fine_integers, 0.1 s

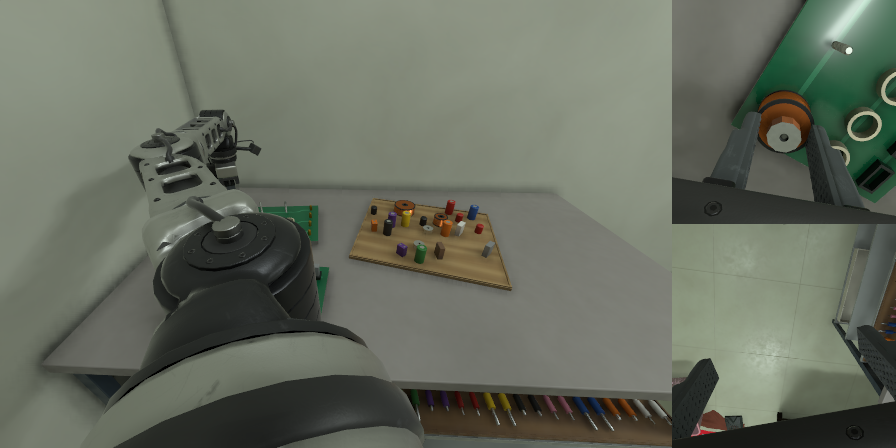R 353 -196 374, 0 0 -100, 0 100 0, 110. L -3 790 54, 0 0 -100, 9 -100 0, 37. Base. Head 72 33. Camera 68 85 405, 26 79 -55, 95 -31 0
35261,-19611,37421,-8,31414,7,11000,-275,79044,5427,-31344,-1418,-33,3708,0,0,0,12556,5823

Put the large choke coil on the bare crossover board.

35261,-19615,37418,-7,31415,9,11000,-207,79024,6444,-31344,-1424,-32,3708,-2,0,-1,12548,5825
